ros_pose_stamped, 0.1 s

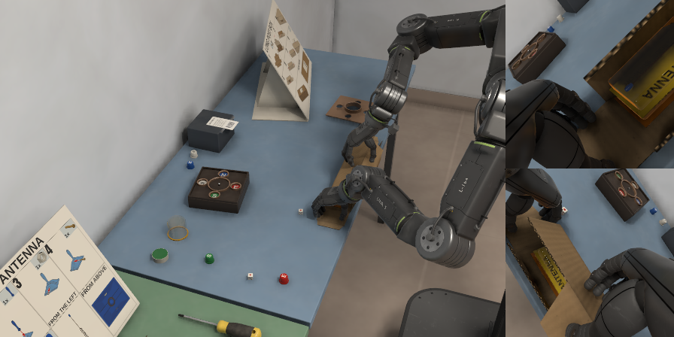R 400 4 885, -19 -7 -98, 92 33 -20, 42, tips 13 15 104, 17 69 106, 3 70 105, -10 68 102, -23 69 92. L 442 147 794, 1 -8 -100, -99 17 -2, 44, tips 13 -11 105, 18 -67 105, 4 -68 105, -10 -69 102, -23 -70 92. Base. Camera 135 1431 1920, 31 -74 -60, -93 -37 -3
right_pose: {position: {x: 0.3997, y: 0.0035, z: 0.8851}, orientation: {x: -0.573, y: -0.813, z: 0.084, w: 0.059}}
right_gripper: {position: 0.0417}
right_thumb: {thumb_x: 0.0131, thumb_y: 0.0153, thumb_z: 0.1045}
right_index: {index_x: 0.0170, index_y: 0.0693, index_z: 0.1056}
right_middle: {middle_x: 0.0033, middle_y: 0.0700, middle_z: 0.1050}
right_ring: {ring_x: -0.0105, ring_y: 0.0679, ring_z: 0.1024}
right_little: {little_x: -0.0230, little_y: 0.0689, little_z: 0.0919}
left_pose: {position: {x: 0.4424, y: 0.1474, z: 0.7944}, orientation: {x: 0.644, y: -0.764, z: 0.035, w: 0.024}}
left_gripper: {position: 0.0441}
left_thumb: {thumb_x: 0.0126, thumb_y: -0.0107, thumb_z: 0.1047}
left_index: {index_x: 0.0176, index_y: -0.0671, index_z: 0.1052}
left_middle: {middle_x: 0.0038, middle_y: -0.0676, middle_z: 0.1054}
left_ring: {ring_x: -0.0102, ring_y: -0.0687, ring_z: 0.1024}
left_little: {little_x: -0.0231, little_y: -0.0695, little_z: 0.0918}
base: {forward: 0.0000, left: 0.0000, turn_left: 0.000}

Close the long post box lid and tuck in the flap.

right_pose: {position: {x: 0.4029, y: 0.0053, z: 0.8824}, orientation: {x: -0.574, y: -0.814, z: 0.078, w: 0.053}}
right_gripper: {position: 0.0325}
right_thumb: {thumb_x: 0.0131, thumb_y: 0.0214, thumb_z: 0.1035}
right_index: {index_x: 0.0170, index_y: 0.0629, index_z: 0.1052}
right_middle: {middle_x: 0.0033, middle_y: 0.0646, middle_z: 0.1045}
right_ring: {ring_x: -0.0104, ring_y: 0.0619, ring_z: 0.1024}
right_little: {little_x: -0.0230, little_y: 0.0636, little_z: 0.0919}
left_pose: {position: {x: 0.4407, y: 0.1474, z: 0.7836}, orientation: {x: 0.646, y: -0.762, z: 0.035, w: 0.025}}
left_gripper: {position: 0.0402}
left_thumb: {thumb_x: 0.0170, thumb_y: -0.0139, thumb_z: 0.1055}
left_index: {index_x: 0.0177, index_y: -0.0675, index_z: 0.1052}
left_middle: {middle_x: 0.0033, middle_y: -0.0666, middle_z: 0.1063}
left_ring: {ring_x: -0.0103, ring_y: -0.0685, ring_z: 0.1024}
base: {forward: -0.0002, left: -0.0002, turn_left: 0.001}
